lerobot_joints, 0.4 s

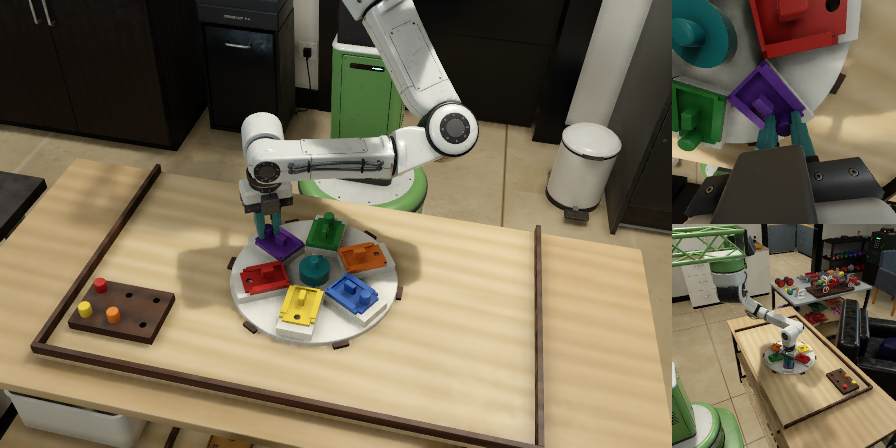R joints -60 51 115 122 -45 -93 -99, 579 -96 65, 0 0 -100, 50 -87 0, 20. Torso joints 505. Base. Camera 1524 223 986, -73 -14 -67, -21 98 3
{"j1.pos": -60.4, "j2.pos": 51.3, "j3.pos": 115.2, "j4.pos": 121.6, "j5.pos": -45.0, "j6.pos": -92.6, "j7.pos": -99.0, "grip.pos": 22, "t1.pos": 504.8, "forward.pos": 0.0, "left.pos": 0.0, "turn_left.pos": 0.0}

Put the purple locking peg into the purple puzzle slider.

{"j1.pos": -60.4, "j2.pos": 51.2, "j3.pos": 115.2, "j4.pos": 121.6, "j5.pos": -45.0, "j6.pos": -92.6, "j7.pos": -99.0, "grip.pos": 38, "t1.pos": 504.4, "forward.pos": 0.1, "left.pos": -0.1, "turn_left.pos": 0.0}
